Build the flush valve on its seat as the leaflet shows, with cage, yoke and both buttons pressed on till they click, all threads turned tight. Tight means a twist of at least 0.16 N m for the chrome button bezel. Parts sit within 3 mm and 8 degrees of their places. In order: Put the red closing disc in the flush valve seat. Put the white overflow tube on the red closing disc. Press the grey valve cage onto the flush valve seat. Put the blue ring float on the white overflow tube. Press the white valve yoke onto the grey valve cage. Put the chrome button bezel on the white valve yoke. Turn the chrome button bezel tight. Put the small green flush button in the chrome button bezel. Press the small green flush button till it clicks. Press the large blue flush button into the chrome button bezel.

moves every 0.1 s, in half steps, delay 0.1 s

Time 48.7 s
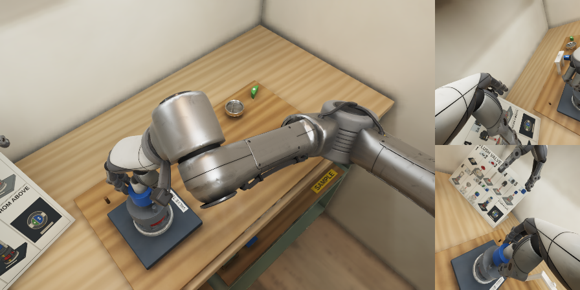C554 R464630314500600500405500532038t514524634i526578635m507579635r489547560e561619338 L412604307500600500519500402104t509510633i525388635m506387635r489387631e405589202

Ri500501500m500501500
hold
Rt500501500i500502500m500501500
Rt500499500m500501500
Rt499496500i500504500m500505500
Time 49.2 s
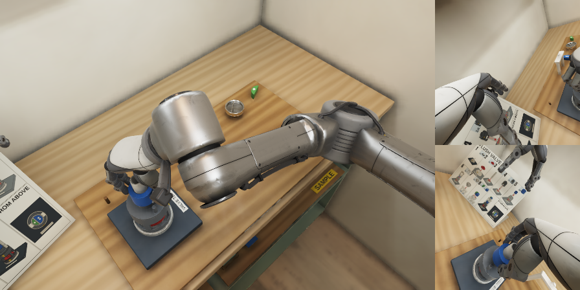C554 R464630314500600500405500532042t514521634i526579635m507581635r489547560e561619338 L412604307500600500519500402104t509510633i525388635m506387635r489387631e405589202

hold
Rm500502500r500499503
Ri500502500r500499505
Rr500499506
Rr500499506
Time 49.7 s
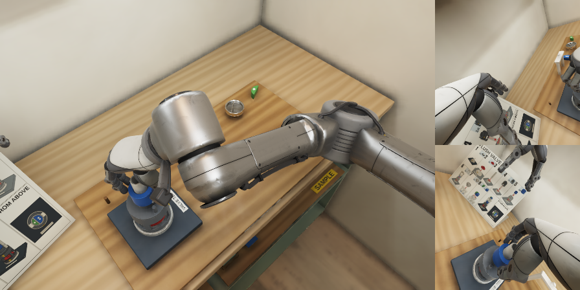C554 R464630314500600500405500532050t513518634i526584635m507584635r489546565e561619338 L412604307500600500519500402104t509510633i525388635m506387635r489387631e405589202

Rm500501500r500498505
Rr500498504
hold
hold
R503476499r500500501
R503452499
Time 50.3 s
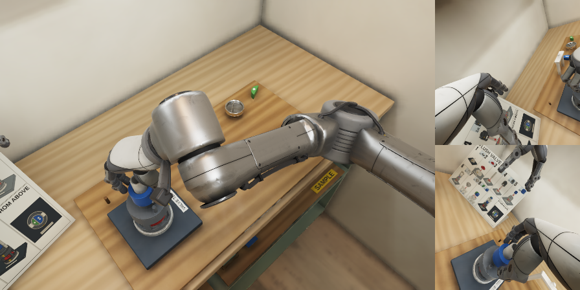C554 R464630314500600500405500532051t513518634i526584635m507585635r489544571e561619338 L412604307500600500519500402104t509510633i525388635m506387635r489387631e405589202

R503440499
R504442501t500501500i500499500m500499500
R506458517500504500500t501505500i500495500m500495500
R509476538500508500500
R517496567500516500500i500496500m500495500
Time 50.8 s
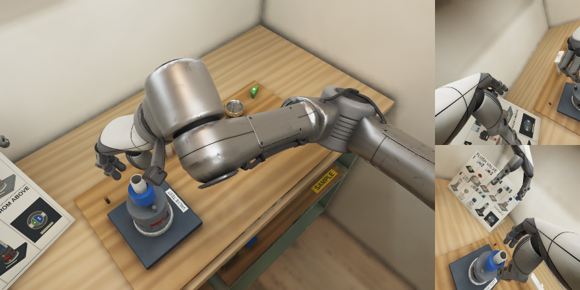C554 R464617315500600500406500533048t513519634i526583635m507584635r489544571e559611339 L412604307500600500519500402104t509510633i525388635m506387635r489387631e405589202

R522512592502524501500t500501500i499500500m500499500
R524522604502532501500t500508499i499497500m500497499r500500498
R524526604500534500500t500501500i500498500m500498500r500499500
R523532601500534500500t500504500i500498500m500497500r500500499
R523536601502534501500t500510498i500495499m500494499r500500498
